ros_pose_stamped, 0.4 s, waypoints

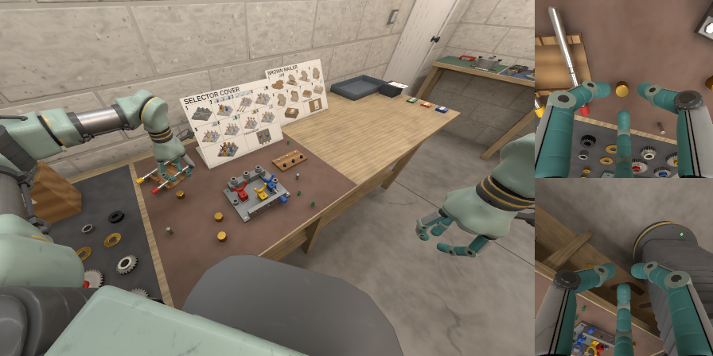R 376 -299 993, 0 0 -100, -88 47 0, 23, tips 0 -20 147, 16 10 146, -16 9 146. L 461 443 925, 0 0 -100, 19 -98 -1, 38, tips 0 27 147, 24 -14 147, -24 -14 147. Base. Head 15 46. Camera 103 22 1378, 67 18 -72, 26 -97 0
right_pose: {position: {x: 0.3755, y: -0.2988, z: 0.9929}, orientation: {x: -0.513, y: 0.858, z: 0.000, w: 0.000}}
right_gripper: {position: 0.0226}
right_thumb: {thumb_x: 0.0000, thumb_y: -0.0200, thumb_z: 0.1468}
right_index: {index_x: 0.0165, index_y: 0.0096, index_z: 0.1464}
right_middle: {middle_x: -0.0164, middle_y: 0.0094, middle_z: 0.1463}
left_pose: {position: {x: 0.4611, y: 0.4427, z: 0.9247}, orientation: {x: -0.996, y: -0.094, z: 0.002, w: 0.002}}
left_gripper: {position: 0.0385}
left_thumb: {thumb_x: 0.0000, thumb_y: 0.0271, thumb_z: 0.1467}
left_index: {index_x: 0.0235, index_y: -0.0136, index_z: 0.1467}
left_middle: {middle_x: -0.0237, middle_y: -0.0139, middle_z: 0.1466}
base: {forward: 0.0000, left: 0.0000, turn_left: 0.000}
head: {pan: 0.263, tilt: 0.806}

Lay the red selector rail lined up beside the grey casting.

right_pose: {position: {x: 0.3759, y: -0.2989, z: 0.9927}, orientation: {x: -0.513, y: 0.858, z: 0.000, w: 0.000}}
right_gripper: {position: 0.0231}
right_thumb: {thumb_x: 0.0000, thumb_y: -0.0205, thumb_z: 0.1469}
right_index: {index_x: 0.0165, index_y: 0.0095, index_z: 0.1462}
right_middle: {middle_x: -0.0165, middle_y: 0.0095, middle_z: 0.1462}
left_pose: {position: {x: 0.4686, y: 0.4724, z: 0.9180}, orientation: {x: -0.877, y: -0.481, z: 0.001, w: 0.003}}
left_gripper: {position: 0.0386}
left_thumb: {thumb_x: 0.0000, thumb_y: 0.0274, thumb_z: 0.1467}
left_index: {index_x: 0.0236, index_y: -0.0137, index_z: 0.1466}
left_middle: {middle_x: -0.0241, middle_y: -0.0139, middle_z: 0.1464}
